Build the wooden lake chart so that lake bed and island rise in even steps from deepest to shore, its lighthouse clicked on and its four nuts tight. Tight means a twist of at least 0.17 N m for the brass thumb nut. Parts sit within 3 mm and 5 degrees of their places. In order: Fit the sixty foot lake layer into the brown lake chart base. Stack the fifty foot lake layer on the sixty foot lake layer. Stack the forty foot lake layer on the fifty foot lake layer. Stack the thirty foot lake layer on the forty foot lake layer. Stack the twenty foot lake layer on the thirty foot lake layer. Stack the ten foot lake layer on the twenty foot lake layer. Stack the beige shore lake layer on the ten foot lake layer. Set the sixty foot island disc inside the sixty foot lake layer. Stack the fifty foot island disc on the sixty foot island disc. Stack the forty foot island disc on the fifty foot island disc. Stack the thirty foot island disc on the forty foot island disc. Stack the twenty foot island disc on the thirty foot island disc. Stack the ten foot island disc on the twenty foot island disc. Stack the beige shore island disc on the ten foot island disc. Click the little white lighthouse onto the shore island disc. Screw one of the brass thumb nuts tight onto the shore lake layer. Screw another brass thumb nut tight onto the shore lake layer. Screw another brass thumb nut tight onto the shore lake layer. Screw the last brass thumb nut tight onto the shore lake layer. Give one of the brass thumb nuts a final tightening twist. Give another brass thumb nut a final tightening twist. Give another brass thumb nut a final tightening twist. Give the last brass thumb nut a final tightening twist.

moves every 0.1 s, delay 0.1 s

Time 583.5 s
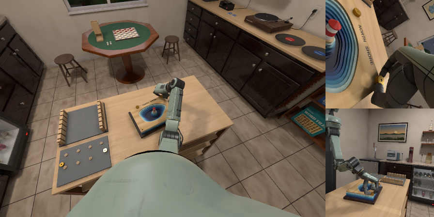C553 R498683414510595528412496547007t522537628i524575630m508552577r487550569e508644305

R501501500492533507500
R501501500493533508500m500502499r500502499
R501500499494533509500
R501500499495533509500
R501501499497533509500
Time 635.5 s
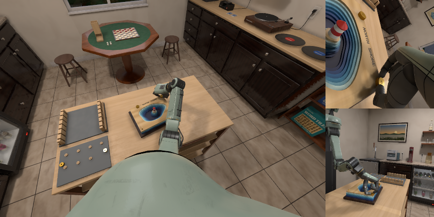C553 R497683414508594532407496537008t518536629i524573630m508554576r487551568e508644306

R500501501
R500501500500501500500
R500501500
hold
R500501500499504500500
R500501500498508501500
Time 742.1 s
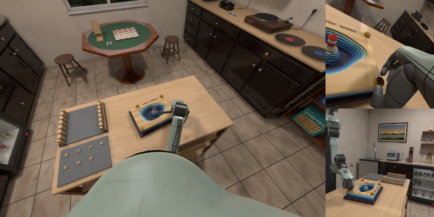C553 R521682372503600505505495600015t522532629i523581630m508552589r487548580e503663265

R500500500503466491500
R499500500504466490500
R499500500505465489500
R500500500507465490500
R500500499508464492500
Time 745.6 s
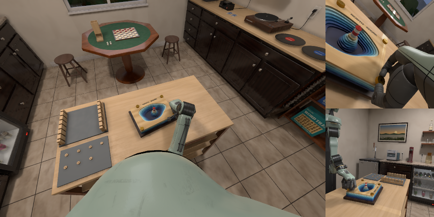C553 R521683373509599507474496596008t522537628i524574630m508553576r487550568e505663267

R500500498500534507500
R500500498501534505500
R500500498502534504500
R500500498503534505500
R499500499504533506500
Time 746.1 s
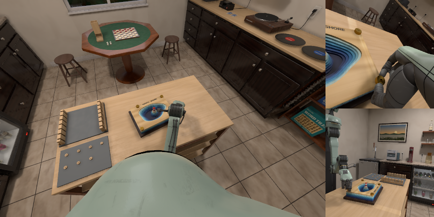C553 R521683372499600505538495592009t522537628i524574630m508554576r487552568e500664262

R499500499505532506500
R499500498505532505500
R499500499505533504500
R499500499506534503500
R498500499506536502500
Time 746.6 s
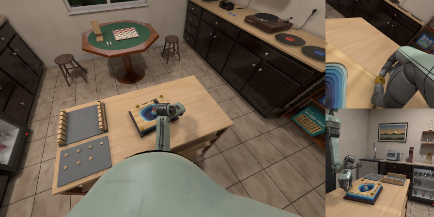C553 R521683372495598517586495551009t522537628i524574630m508554576r487552568e497664264

R498500499504536502500
R498500500503535501500
R499500500501533500500
R499500500500525500500
R499500500500516500500
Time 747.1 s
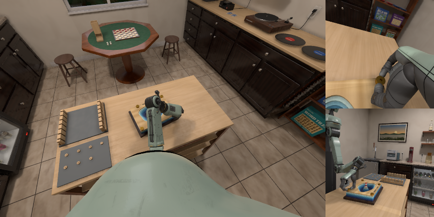C553 R520683372508597524599495487009t522537628i524574630m508554576r487552568e493660277

R500499500500508500500
hold
hold
R500499500500499500500t501505498i501495498
R500498500500498500500t500501500i500498500
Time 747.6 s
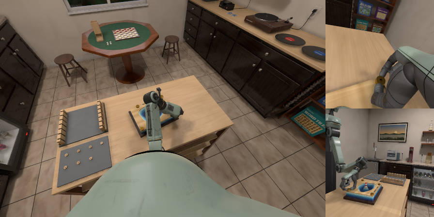C553 R521683372512597523596495472009t522537628i524574630m508554576r487552568e492658282

Rt500499500i500501500
R500498500500498500500
R500498500500495500500t500499499i500501499
R500498500500489500500t500499499
R501498500499479500500t500496500i500503500
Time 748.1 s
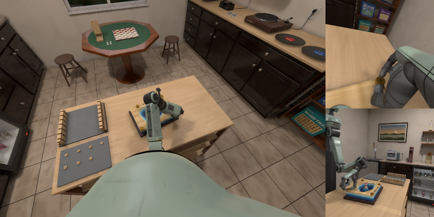C553 R520683372510597523597495477011t522535628i523576631m508554576r487552568e493658281

R501499499498470500500t500496500i499504499
R501499499498465500500t500498501m500500501r500500501
R502500500497464500500i500502500m500499506r500498505
R501500501495464498500m500499507r500497508
R501500501495465497500m500500507r500497508
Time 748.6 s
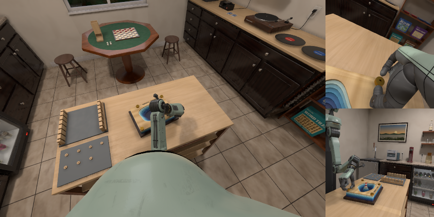C553 R521682372497598519592496538016t522532629i523581630m508553579r487551571e497663266

R501500501495466496500m500500507r500499506
R501500501495466495500m500499506r500500504
R500499501495466494500m500499505
R500499501496466494500r500500501
R500500501498466494500
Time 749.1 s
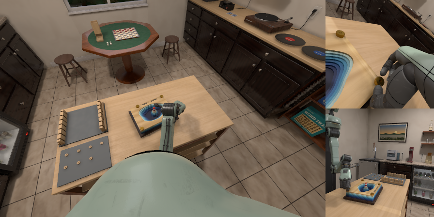C553 R521682372497600507555496584016t522532629i523581630m508552588r487549579e499664263

R501500501499466495500
R500500501499465495500
R500500501500465494500
R500500500501466492500
R500500500502466490500
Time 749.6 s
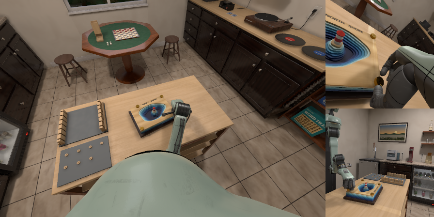C553 R521682373505600505491495600016t522532629i523581630m508552589r487549579e504663266

R499500500504466490500
R499500500505465490500
R500499500507465491500
R500500500507464493500
R500501500507464495500
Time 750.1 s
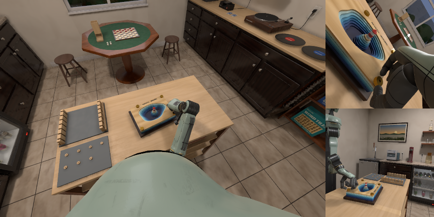C553 R521682373516596521431495572016t522532629i523581630m508552589r487549579e508662270

R500501500506464496500
R500502500503464498500
R500502500500465500500
R500502500499470500500
R500502500498478500500
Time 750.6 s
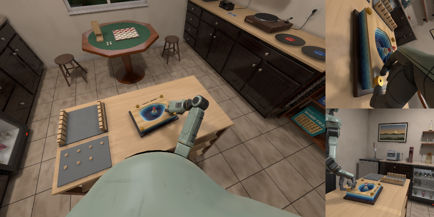C553 R520682374501593537401496512016t522532629i523581630m508552589r487549579e515657281

R499501500497487500500
R499500500498494500500
hold
hold
R501500500500501500500t500502500i500499500
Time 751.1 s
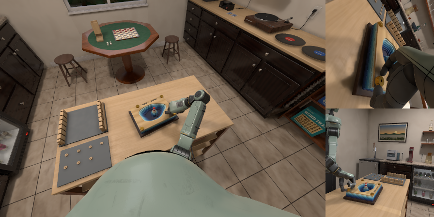C553 R520683374492594534401496489016t522532629i523581630m508552589r487549579e519653288

R501500500500502500500t500505500i500495500
hold
R500500500500501500500i500495500
Rt500497500i500498500
R500500500500501500500t500500499i500498499m500500499
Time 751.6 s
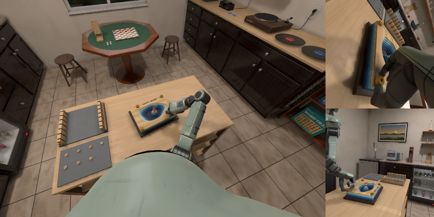C553 R520683374493594534401496491010t522535629i523576631m508552589r487549579e519653288

R500500500501505500500t501504497i501495497m500500496r500500496
R500500500501511500500t501506497i501494497
R501500500501521500500t500502499i500497499m500500496
R501500500501530500500t500502500m500500496r500500497
R501500499500535500500i500497500m500500496r500500497
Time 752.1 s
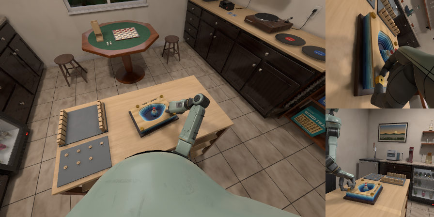C553 R520683374501593536401496515009t522536628i524576630m508552585r487549575e516656282

R500500500497536501500t501503499i501495499m500500496r500500497
R501500500494536503500t501504499i501494498m500500496r500501497
R501500500493536505500t501505498i501494497m500500496r500501497
R501501500494535507500t500506498i501493497m500500497r500501497
R501500500494534509500m500501497r500501497
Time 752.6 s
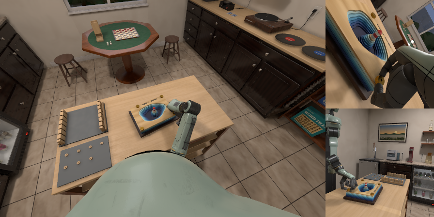C553 R521683373516597517438496579008t523536628i524575630m508553578r487550570e507662269

R501500499495534510500i501493497
R502500500496534511500m500501499r500502498
R501500499497534510500
R501500499499534509500
R501500499501535507500
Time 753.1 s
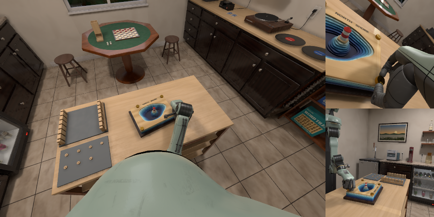C553 R521683372504600504493496600009t522536628i524575630m508554576r487552567e504663266

R500500498501535505500
R500500498501534505500
R500501499503533505500
R500500498504532506500
R500500498505532506500
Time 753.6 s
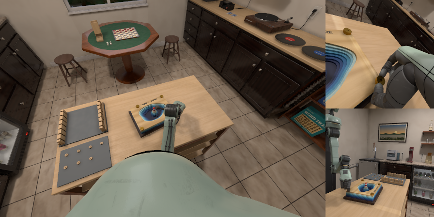C553 R521683372496599509560495580009t522536628i524575630m508554576r487552567e499664262

R500501499505533505500
R499500499505534504500
R499500499506534504500
R499501499506535503500
R499500499504536501500
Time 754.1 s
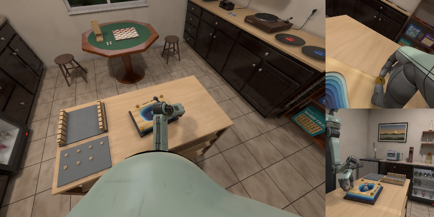C553 R521683372497598522594495533009t522536628i524574630m508554576r487552567e497663265

R499500500502536500500
R499500500501533500500
R499500500501525500500
R500500500500516500500
hold
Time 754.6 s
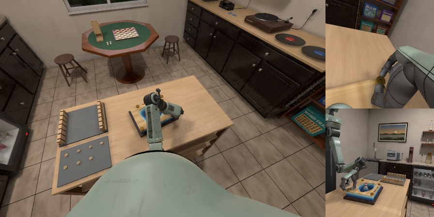C553 R521683372511597523597495476009t522536628i524574630m508554576r487552567e493659280

R500500500500502501500
hold
R500500500500500500500
Rt501505498i501495498
R500499500500499500500t500501500i500499500
R500498500500498500500t500499500i500501500
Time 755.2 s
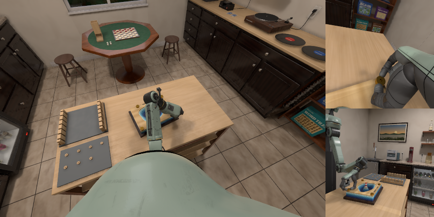C553 R521683372511597523596495472009t522536628i524575630m508554576r487552567e492658283

hold
R500498500500498500500t500499499i500501499
R500498500500494500500t500499500
R501498500500488500500t500496500i500503500
R501499500499478500500
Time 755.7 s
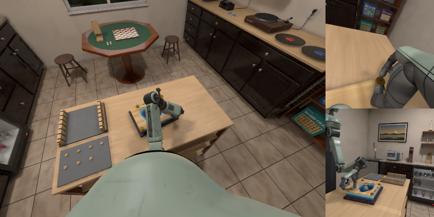C553 R521683372510597523598495480012t522534629i524576630m508554576r487552567e493658281

R501499499499469500500t500498500i499503500m500499504r500498504
R501499499498465500500i499502500m500500507r500498506
R501500500496464499500m500500507r500499506
R501500501495465498500m500500507r500499507
R501500501495466497500m500499506r500499506
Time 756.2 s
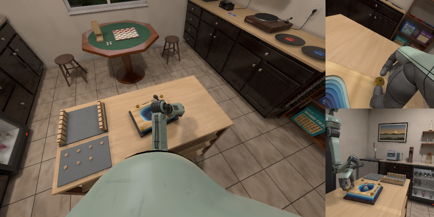C553 R520682372497598519592495539016t522531629i523580630m508553583r487550573e496663268

R501500501495465496500i500501501m500499505r500498505
R501500501495465495500r500499503
R501499501495466494500
R500499501496466494500m500500501
R500500501498466495500
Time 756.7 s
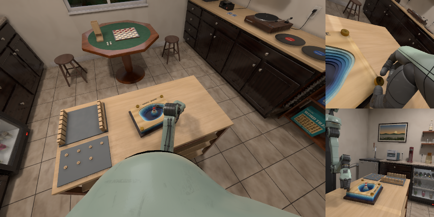C553 R521682372498600506548496588016t522531629i523581631m508552589r487548580e500664263

R501500501499466496500
R501500501499466495500
R500500501500466493500
R499500501501466492500
R499500500502466490500
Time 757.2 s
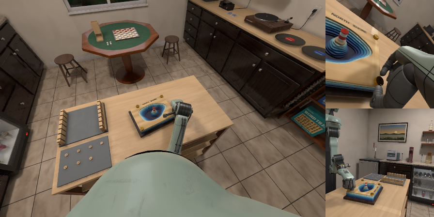C553 R521682373507600505484496599016t522531629i523581631m508552590r487548580e504663266

R499500500504465490500
R500500500506465490500
R500499500507465491500
R500500499507464493500
R500500500507464495500
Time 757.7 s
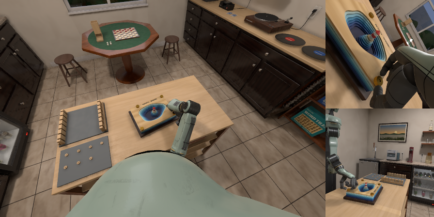C553 R521682373516596524426496567016t522531629i523581631m508552590r487548580e508662270

R500501500506464497500
R500502500503464499500
R500503500500465500500
R500503501498470500500
R500502501497479500500
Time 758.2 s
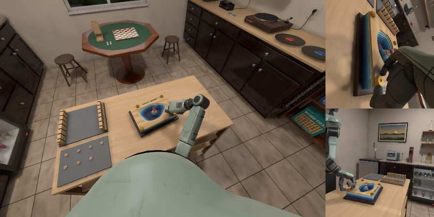C553 R520683374498593537400496505016t522531629i523581631m508552590r487548580e516656281

R499500500498488500500
hold
R500500499499499500500
hold
hold
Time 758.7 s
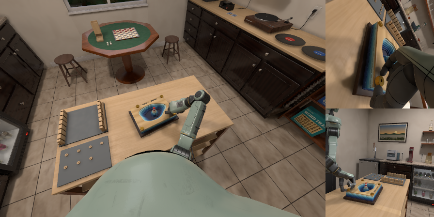C553 R520683374492594534401495489016t522531629i523581631m508552590r487548580e519653288

hold
R500500500500501500500t500502500i500498500
Rt500505500i500495500
R500500500500501499500i500495500
Ri501495500
R500500500500501500500t500502500i500495500
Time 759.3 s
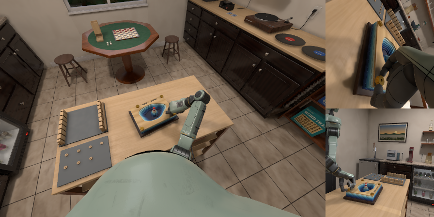C553 R520683374493594534401496490011t522535629i523577631m508552590r487548580e519653288

Rt500499499i500498498
R500500500501505500500t501503498i501494497m500500497r500500497
R500500500502511500500t501507497i502492496m500499496r500500496
R501500499502521500500
R501499499501531500500i501492497m500500496r500500497
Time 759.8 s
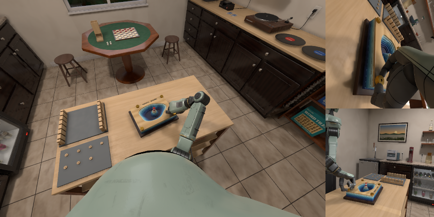C553 R520683374496593535400496499007t522536628i524574630m508552587r487548577e517654285

R501500499499535501500m500500496r500500497
R501500500497536502500m500500496r500500497
R501500500495536503500m500500496r500501497
R501500500493536505500m500500496r500501497
R501500500493535507500
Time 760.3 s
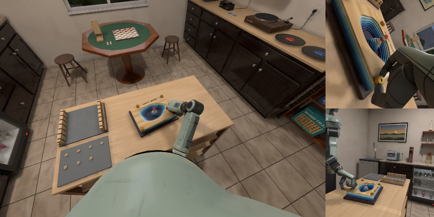C553 R521683374515595527419496559007t522537628i524574630m508552581r487549572e509661271

R501500500494535509500m500501497r500501497
R501500499495534510500
R502500499496534510500
R501500499498534510500m500502499r500501498
R501500498499534509500
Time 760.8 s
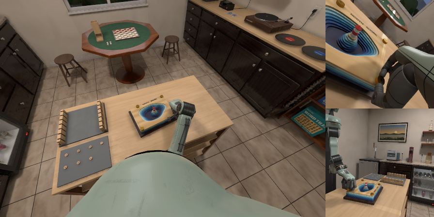C553 R521683373508599507474496597008t522537628i524574630m508553577r487550569e505663267

R501500498500534507500
R500500499501534505500
R500500498502534504500
R500500498503534505500
R500500499504533506500
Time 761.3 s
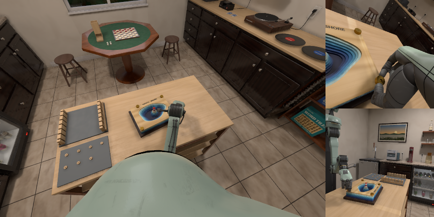C553 R521683372499600506539495592009t522537628i524574631m508554576r487551567e500664262

R500500499505532506500
R499500499505533506500
R499501499506534505500
R499501499506534503500
R499500499505535502500
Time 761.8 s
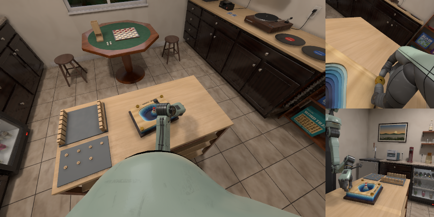C553 R521684372495598518586495550009t522536628i524574631m508554576r487551567e497664264

R499501500504535501500
R499501500503535501500
R499500500502533500500
R499500500500525500500
R500500500499516500500
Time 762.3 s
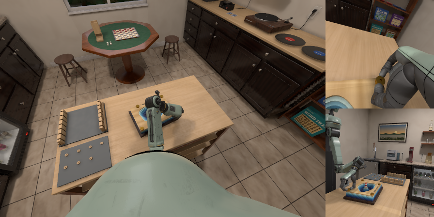C553 R521684372508597525599495487009t522536628i524574631m508554576r487551567e493660277

R500500500499508501500
hold
hold
R500499500500499500500t501505498i501494497
R500498500t500501499i500498499
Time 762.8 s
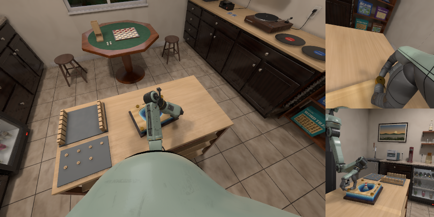C553 R521684372511597522596495472009t522536628i524574631m508554576r487551567e492658283

R500498500501499500500t500499500i500501500
R500498500501498500500
R500498500500494500500t500499500i500501500
R501498500500489500500t500499500
R501498500499479500500t500496500i500503499
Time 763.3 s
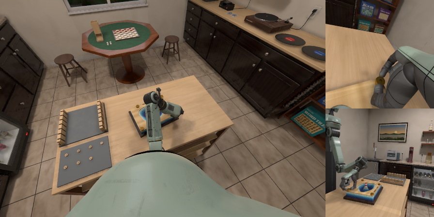C553 R521683372510597523597495477011t522535629i524576631m508554576r487551567e493658281

R501499500498469500500t500494501i499504499
R501499500498465500500t500496500m500500501r500500501
R501499500497464499500t500500499i499503500m500499506r500498506
R501500500496464498500t500502499m500500507
R501500501495465497500i500501500m500500507r500499506
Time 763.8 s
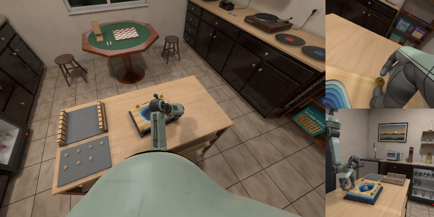C553 R520682372498598521595495531018t522530629i523580630m508554578r487551569e496663268

R501500501494466496500m500500506r500499507
R501500501494466495500m500499505r500499506
R500500501495466495500m500499504
R500499501497466494500m500499503r500500502
R501499501498465494500
